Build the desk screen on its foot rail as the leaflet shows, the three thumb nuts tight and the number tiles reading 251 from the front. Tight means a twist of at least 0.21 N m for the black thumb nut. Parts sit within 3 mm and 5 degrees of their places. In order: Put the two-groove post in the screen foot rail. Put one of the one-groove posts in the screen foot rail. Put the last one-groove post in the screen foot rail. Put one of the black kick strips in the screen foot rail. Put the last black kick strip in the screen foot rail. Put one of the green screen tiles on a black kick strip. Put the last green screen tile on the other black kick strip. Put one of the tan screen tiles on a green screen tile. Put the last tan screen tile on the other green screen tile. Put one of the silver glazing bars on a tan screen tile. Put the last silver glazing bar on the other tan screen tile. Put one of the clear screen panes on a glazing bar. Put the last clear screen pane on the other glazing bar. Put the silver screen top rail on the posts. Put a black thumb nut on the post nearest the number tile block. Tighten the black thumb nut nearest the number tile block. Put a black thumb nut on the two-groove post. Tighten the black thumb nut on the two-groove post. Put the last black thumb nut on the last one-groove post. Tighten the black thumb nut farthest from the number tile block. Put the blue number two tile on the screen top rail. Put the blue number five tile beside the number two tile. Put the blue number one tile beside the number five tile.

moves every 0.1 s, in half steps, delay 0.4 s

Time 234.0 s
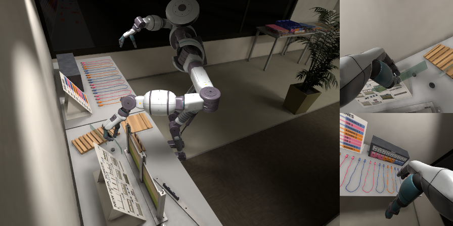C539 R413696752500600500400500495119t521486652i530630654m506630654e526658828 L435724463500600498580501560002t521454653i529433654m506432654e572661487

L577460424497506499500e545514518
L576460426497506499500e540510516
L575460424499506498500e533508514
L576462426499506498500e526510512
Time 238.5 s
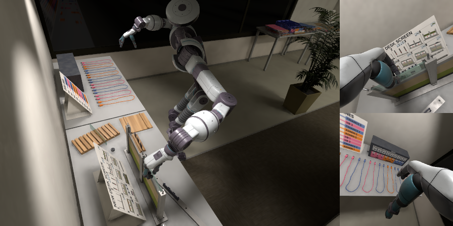C539 R413696752500600501400500495119t521486652i530630654m506630654e526658828 L494722403495600502587503548003t521455653i529432655m506431654e595675497

Lt500503500i500497500m500497500
Li500497499
Lt500501500
Li500497500m500498500
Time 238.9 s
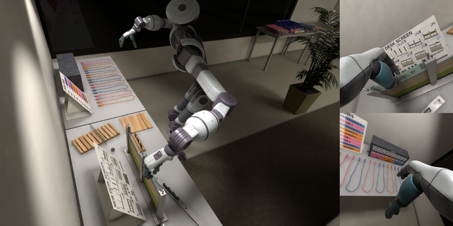C539 R413696752500600501400500495119t521486652i530630654m506630654e526658828 L494722403495600502587503548006t521456653i529431655m506430654e595675497

hold
hold
L493460509
L480426522
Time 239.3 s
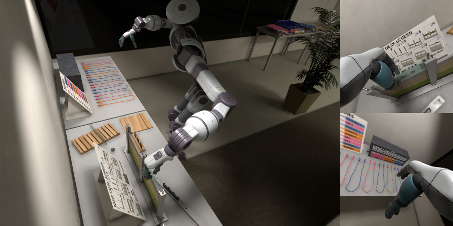C539 R413696752500600501400500495119t521486652i530630654m506630654e526658828 L495722403495600502587503548012t521458653i529427654m506427654e595675497

L455422548500498500500e501480496
L438450569499496498500e501486497
L425470582499494498500e502490499
L423478583499494498500e496484495
L423488583500494500500e492490494
